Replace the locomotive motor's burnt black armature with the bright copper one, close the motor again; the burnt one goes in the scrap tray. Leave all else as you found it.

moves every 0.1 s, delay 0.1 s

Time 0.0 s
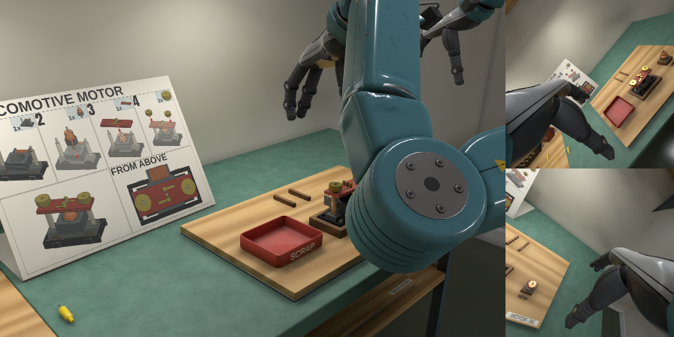C521 R594545504500600500447500585096t515488623i521606624m504606625e675520500 L525546419500600500553500415096t515512623i521394624m504394625e533543342

hold
B502501505
B505502518
B510504534
B515506549
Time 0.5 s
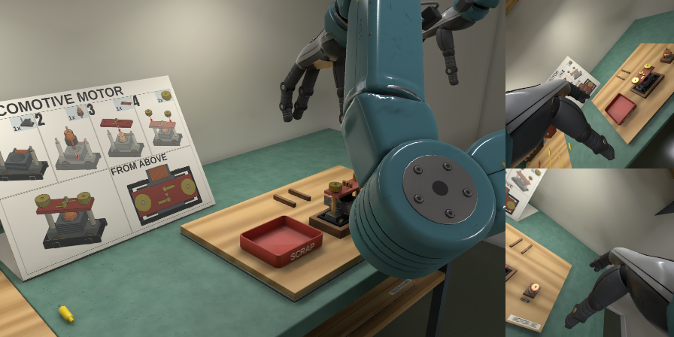C521 R589545502500600500444500583096t515488623i521606624m504606625e671520501 L523546414500600500556500417096t515512623i521394624m504394625e533543339

B518508559
B519509564
B518508563
B517507557
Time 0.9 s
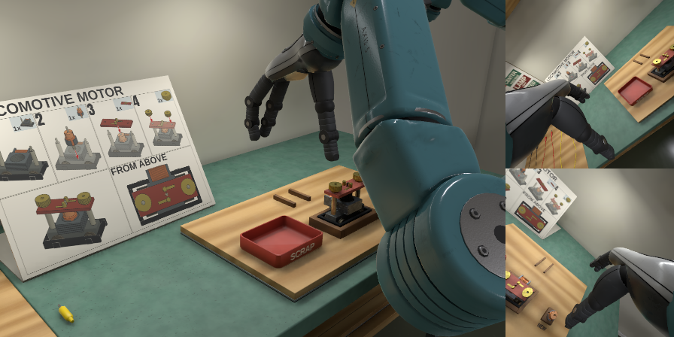C521 R560545491500600500430500571096t515488623i521606624m504606625e644520505 L512546393500600500570500429096t515512623i521394624m504394625e536543322

B514506547
B509504533
B504502516
hold
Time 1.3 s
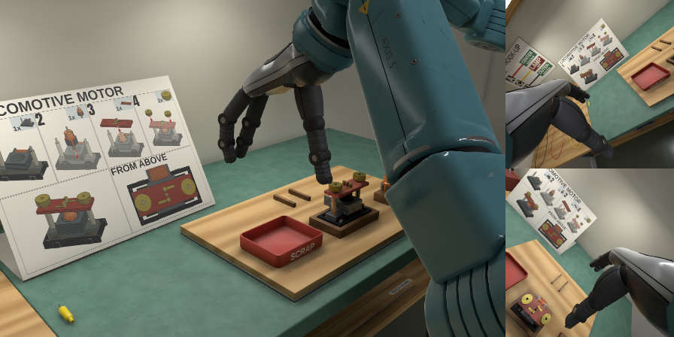C521 R542545480500600500421500562096t515488623i521606624m504606625e621520504 L507546376500600500579500438096t515512623i521394624m504394625e541543308

hold
hold
hold
hold
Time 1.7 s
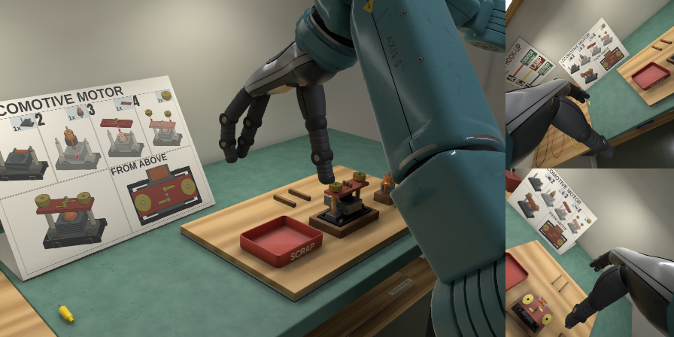C521 R543545480500600500421500562096t515488623i521606624m504606625e620520504 L508546377500600500579500438096t515512623i521394624m504394625e542543307

hold
hold
hold
Ri501500500
Ri502500500m501500500
Ri502500500m502500500
Rm502500500
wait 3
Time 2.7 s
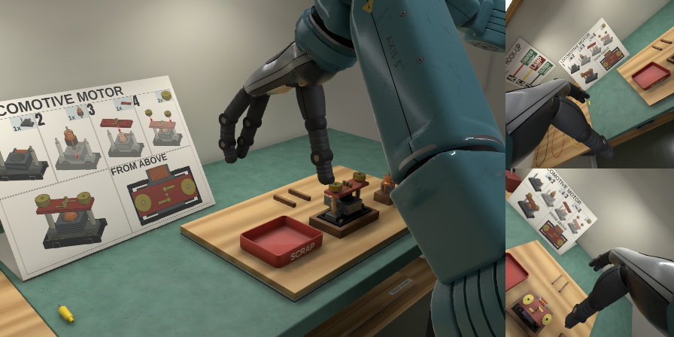C521 R543545480500600500421500562096t515488623i523605624m506606625e620520504 L508546376500600500579500438096t515512623i523395624m505394625e542543307

hold
hold
Li501500500
Li502500500m501500500
Li502500500m502500500
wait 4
R501502500500503500500t500501500i500497501m500499500 Lt500499500i500503501m500501500
R502505499500506500500t500506501i500490501m500493500 Lt500494501i500510501m500507500
R503509498500510500500t500511501i500486501m500488500e497498497 Lt500489501i500514501m500512500
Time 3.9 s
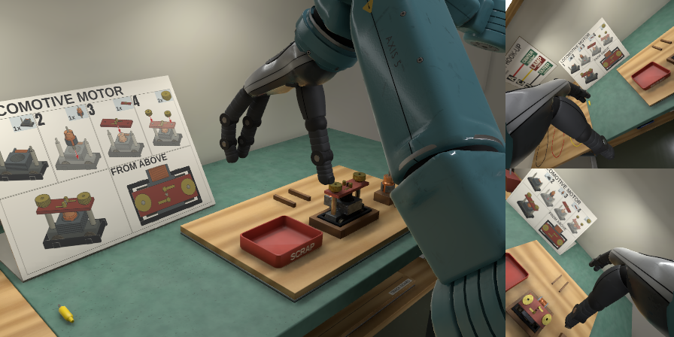C521 R543545480500600500422500563096t515488623i523605625m506606625e620520504 L508546377500600500579500438096t515512623i523395625m506394625e542543307

R505512498500515500500t500515501i501488500m500488500e497492496 Lt500485501i501512500m500512500
R506514498500518500500t500513500i501490500m500488500e497488495 Lt500487500i501510500m500512500
R506515498500519500500t500512500i500489500m500488500e496486493 Lt500488500i500511500m500512500
R506515498500519500500t500513500i500489500m500488500e494486491 Lt500487500i500511500m500512500
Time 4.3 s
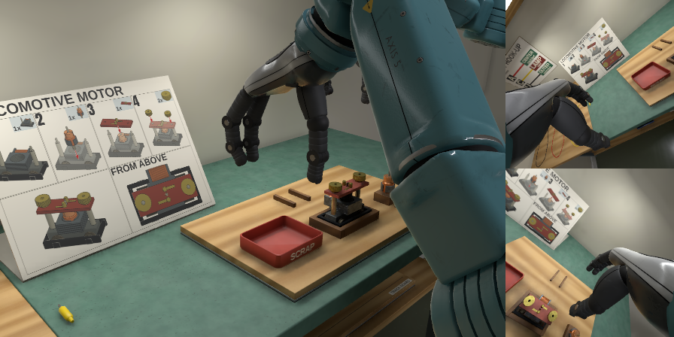C521 R545550479500600500437500577071t515504624i524588626m506592625e619518502 L508546376500600500579500438071t515496624i524412626m506408625e542543307

R506515498500519500500t500511500i500490500m500488500e493485489 Lt500489500i500510500m501512500
R506516498500519500500t500506500i500498500m500497500e492487488 Lt500494500i500502500m500503500
R506515498500520500500t501523495i499489498m500489497e494486488 Lt501477495i499511498m500511497
R506515498500520500500t500501500i500498500m500497500e491487485 Lt500499500i500502500m500503500
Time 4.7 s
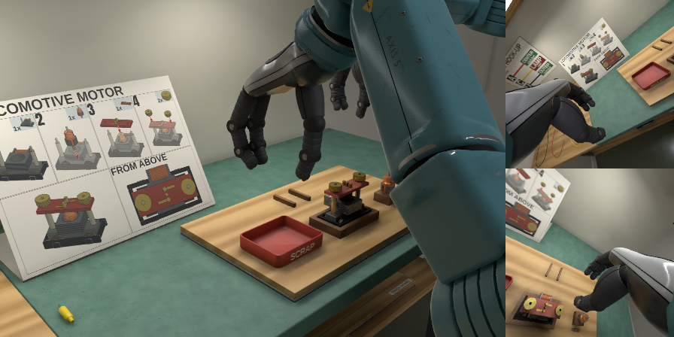C521 R548558478500600500465500594045t515518624i524577626m506578625e616511497 L508546376500600500579500438044t515482624i524423626m506422625e542543307

R506514498500519500500t501511498i499492499m500492499e492489486 Lt501489498i499508499m500508499
R506516498500519500500t499491502i500504501m500502502e492494487 Lt499509502i500496501m500498502
R506516498500519500500m500502501e491497487 Lm500497501
R506515498500519499500e490502487
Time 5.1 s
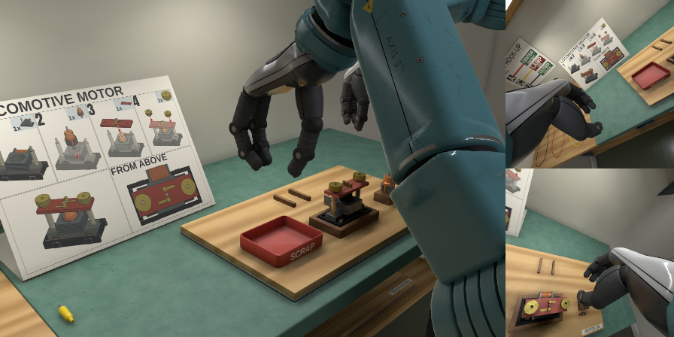C521 R550564478499600500494500600033t515524624i523572625m506573625e612507491 L508546376500600500579500438033t515476624i523428625m506427625e542543307

R506515497500519499500t500497500e492504489
R506515497500519500500e491510491
R506515498500519500500e491520495
R505516498500518500500e493526498
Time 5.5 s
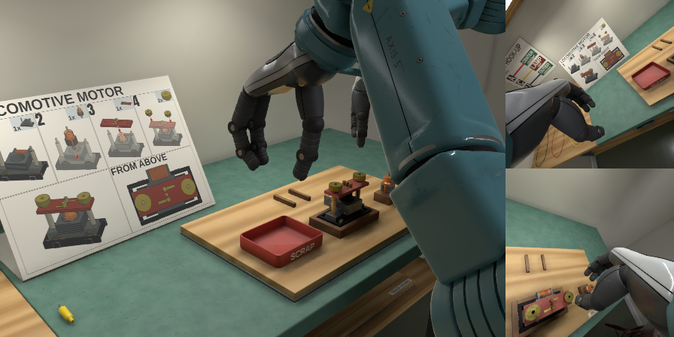C521 R553571477500600500523500597041t515519624i523575626m506575626e608512488 L508546376500600500579500438041t515481625i523425626m506424626e542543307

R505516498500516500500e494525498
R504515499500512500500e495520498
R503513499500507500500e497511498
R501510500500503500500e499506499
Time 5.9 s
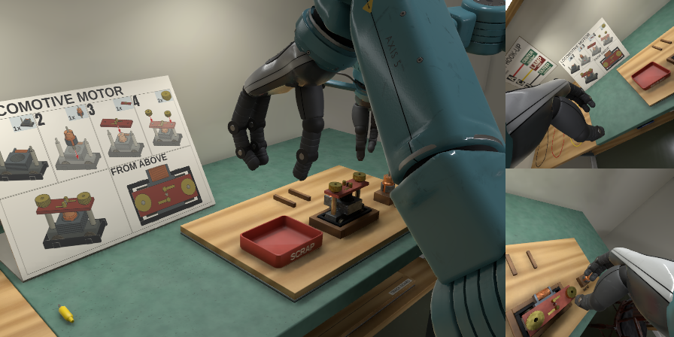C521 R555577476500600500542500591041t515519624i523575626m506575626e607520487 L508546376500600500579500438041t515481625i523425626m506424626e542543307

R500506500
R500503500
hold
hold
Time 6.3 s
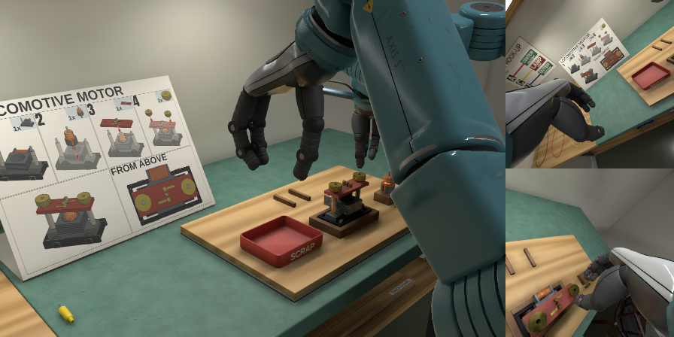C521 R555580476500600500544500590041t515519624i523575626m506575626e606521487 L508546377500600500579500438041t515481625i523425626m506424626e542543307

R500500500
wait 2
R499503500t500504499i500497499m500498499
R497506499t501516497i500491498m500492498
R496510498t500504500i500497500m500498500
R496513498t501514497i499493499m500493498
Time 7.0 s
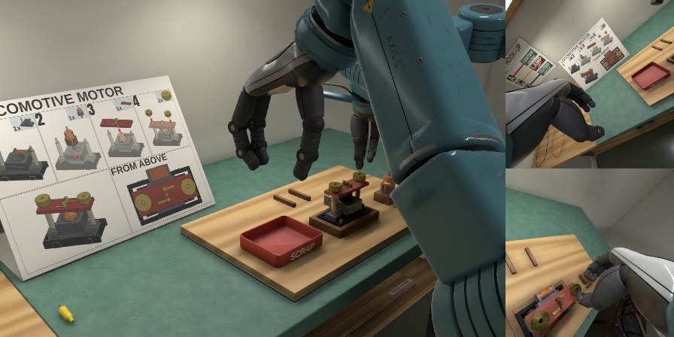C521 R554582476500600500544500590027t515528623i523570624m506570624e606522486 L508546377500600500579500438041t515481625i523425626m506424626e542543307

R498513499t500493502i500502501m500502501
R499511500
R499509500e499512500
R500506500t500502500i501497500m500498500e500512501
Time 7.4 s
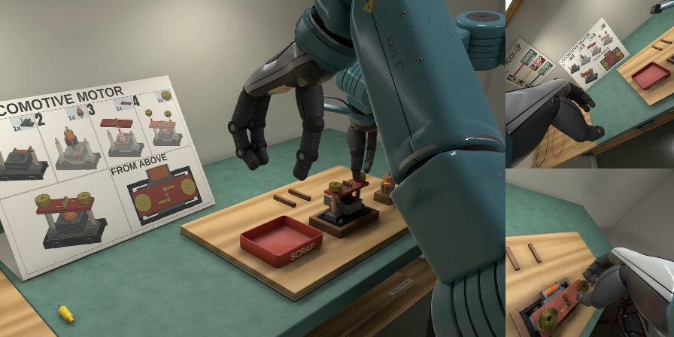C521 R553587475500600500544500590033t515523625i523571626m506571625e605527485 L508546376500600500579500438041t515481625i523425626m506424626e542543307

R500503501t500506500i500495500m500495500
R501502501t500506500i500495500
Rt500505500i500495500m500495500
R500501500t500505500i500495500m500495500
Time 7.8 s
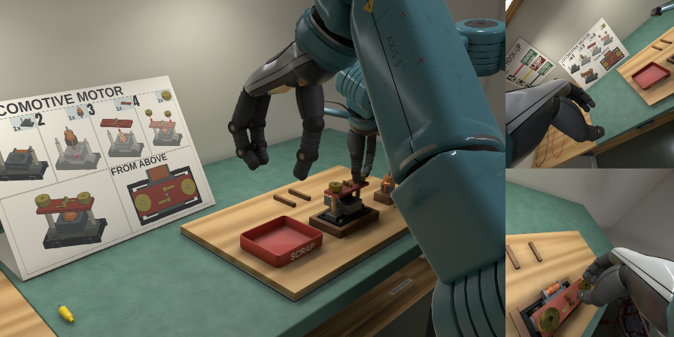C521 R554588475500600500544500590022t515528625i524565626m506566625e605529485 L508546376500600500579500438041t515481625i523425626m506424626e542543307

Rt499500500i500494500m500495500
Rt500502500i500499500m500499500
Rt501516495i499493497m500494497
Rt503530488i498487495m500488494
Rt504538481i497482492m499483491
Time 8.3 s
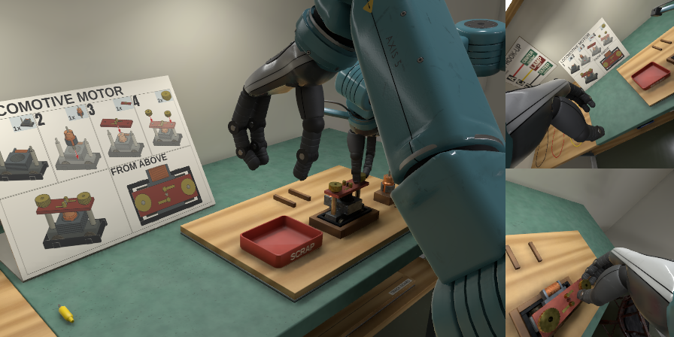C521 R553589475500600500544500590017t516530625i524562625m506563625e605529485 L508546377500600500579500438041t515481625i523425626m506424626e542543307

Rt504536483
Rt504536483i496481493m499482492
R500499500500495500500
R500500500500489500500m500483492
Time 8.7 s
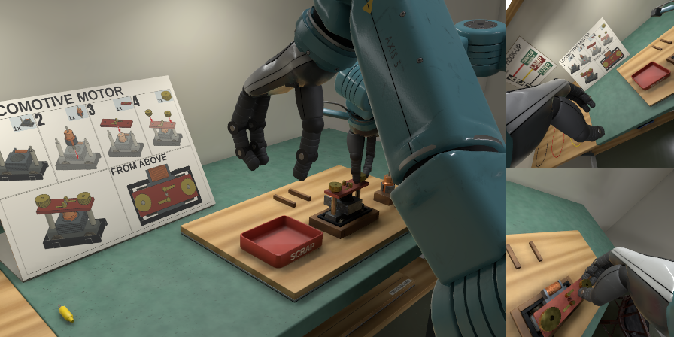C521 R553589475500600500543500590015t516532624i524562625m506563625e605529485 L508546376500600500579500438041t515481625i523425626m506424626e542543307

R501500501500486500500
R500500501500483500500e506490510
R500500501500468500500e511480517
R500500500500453500500
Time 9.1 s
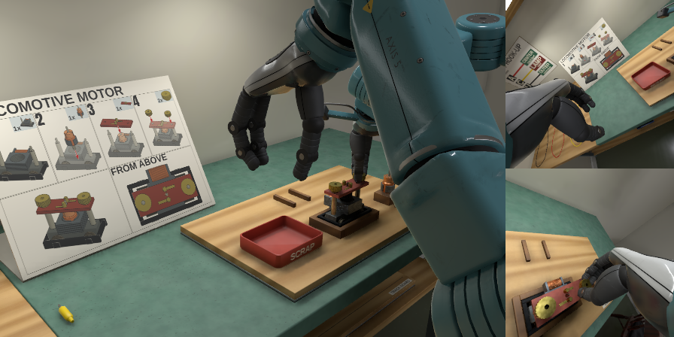C521 R553589476500600500511500599015t516532624i524562625m507563625e608524491 L508546376500600500579500438041t515481625i523425626m506424626e542543307

R500501500500446500500
R500501500499444500500t502528488i498486495m499487494
R500501500499443499500t500510497i499495498m499495498
R500501500500444500500t500499500i500501500m500501500e537494532
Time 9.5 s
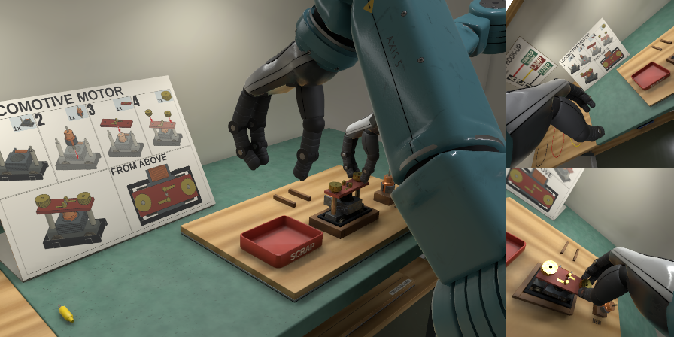C521 R554589475500600500434500575016t516531624i524562625m507563625e621520505 L508546376500600500579500438041t515481625i523425626m506424626e542543307

R499501500500444500500
R500500500499445500500e533497522
R500500501499453500500t499504500i500499500m500499500
R500500501499461500500t500513497i499494498m499494498e515490507
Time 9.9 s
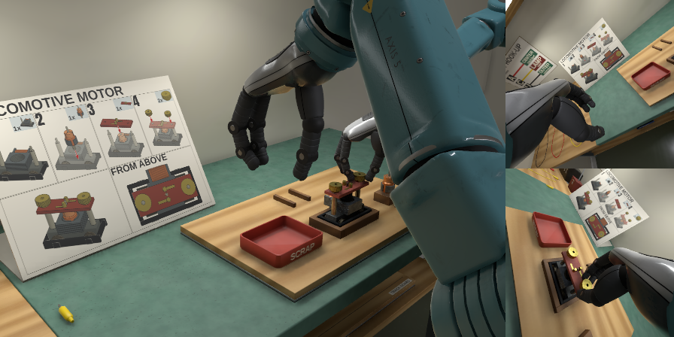C521 R554589475501600501401501514020t516529625i524564626m507565625e632518513 L508546377500600500579500438041t515481625i523425626m506424626e542543307

R499500500499465500500t501522493i498489497m499490496
R498499501499468500500t501524491i498488496m499488495
R498499501499469501500t500520493i499491497m500490496
R498499501499469501500t500517494i499493497m500492497e501533505
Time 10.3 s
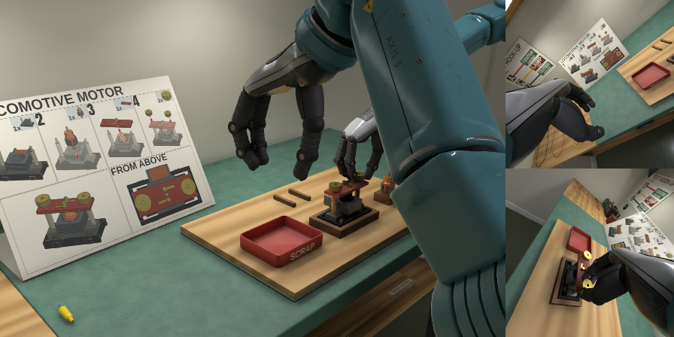C521 R554589475501600500407501463016t517532624i524561625m506564625e636516515 L508546377500600500579500438041t515481625i523425626m506424626e542543307

R498499500500467500500t499515495i499494498m500493497e499546503
R499500500500460500500t499514496i499495499e488549494
R499500500500454499500t499516495i499494498m500492497
R500501500500449499500
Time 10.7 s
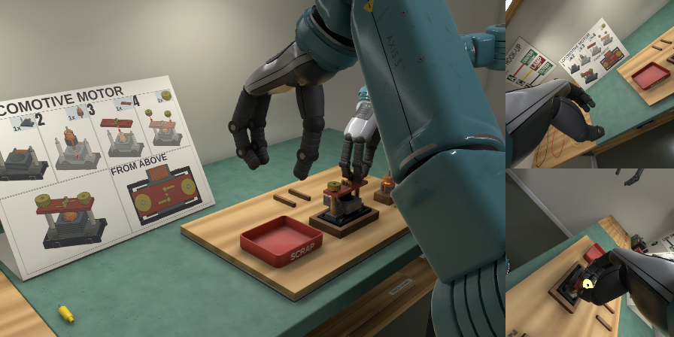C521 R554589476500600501447501415016t517531624i524562625m506564625e632535514 L508546377500600500579500438041t515481625i523425626m506424626e542543307

R499500499499446500500t499515495m500493497
R499500498499453500500i498494498
R500500498500464499500t499513496i499495499m500494498
R500500498500480499500t499505499i500498500m500498500
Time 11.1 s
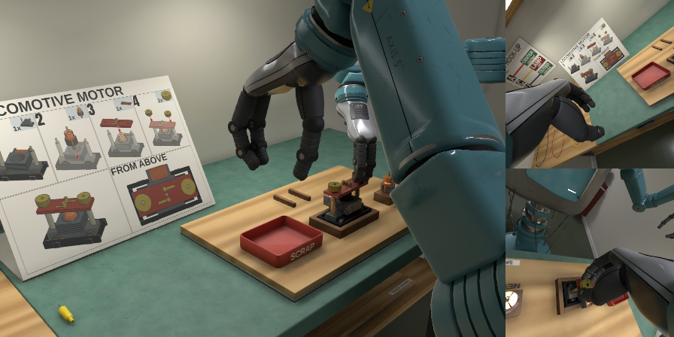C521 R553589476499600500507500400016t517531624i524562625m506564625e620538504 L508546377500600500579500438041t515481625i523425626m506424626e542543307

R500499499500494499500t500499500i501500500m500501500
R500498499500509499500t500499500i500501500
R500497499501522499500t500499500i500502500m500502500e518498520
R500498500501536500500t500499500m500503500
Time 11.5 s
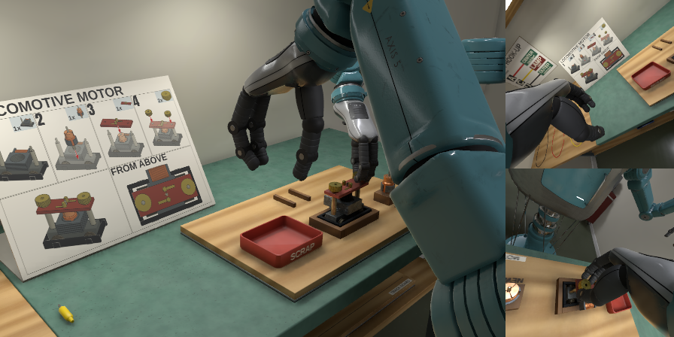C521 R553588476500600500503500400021t517528625i525564625m506565625e619537503 L508546377500600500579500438041t515481625i523425626m506424626e542543307

R501499500500549500500t500496500i500504500m500505500e542496535
R501499500499552500500t499494499i499506500m500505500
R501499500499548500500m500503500e531483521
R500500499499544501500t499498500
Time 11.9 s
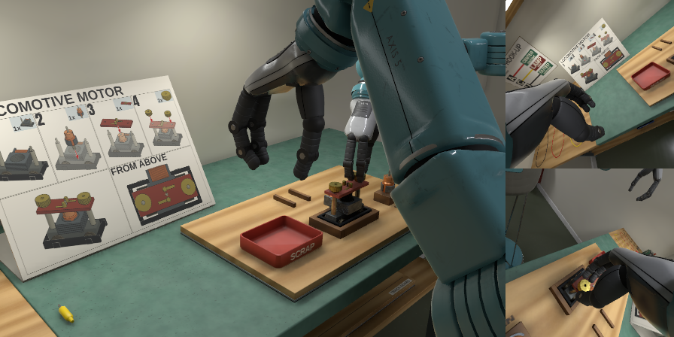C521 R554588476501600501436501423032t516523624i524570625m506571625e634533515 L508546377500600500579500438041t515481625i523425626m506424626e542543307

R500500500499541501500
R500500500499538500500
R500500500499537500500e502492501
R500500499500538500500
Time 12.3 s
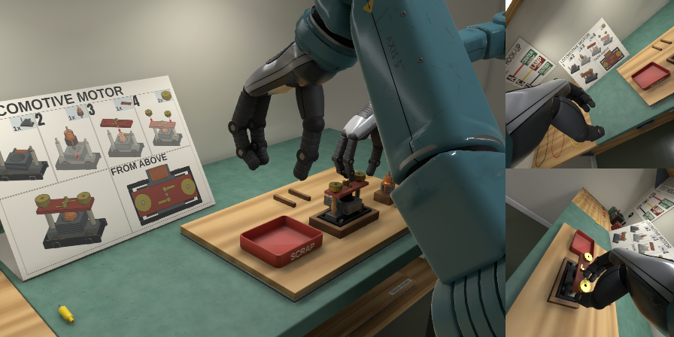C521 R554588476501600500404501471033t516522625i524570626m506571625e639526518 L508546376500600500579500438041t515481625i523425626m506424626e542543307

R500500500500540500500
R499499500500544501500
R499500500500551501500
R499500500500555500500
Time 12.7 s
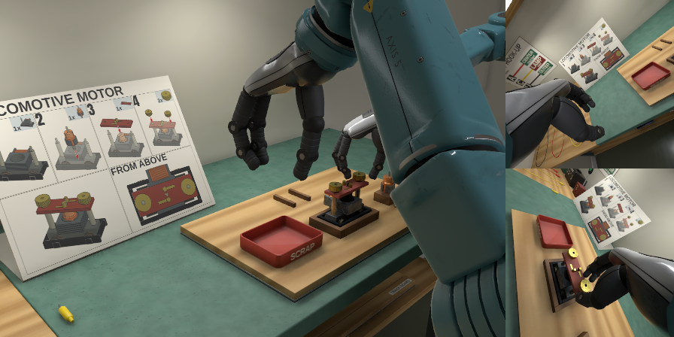C521 R554588475500600500403500526033t516523625i524570626m506571625e635526516 L508546377500600500579500438041t515481625i523425626m506424626e542543307

R499500500500557500500e460504471
R500500500501557499500
R500500500501557499500e462505463
R500501499500557499500e464491460
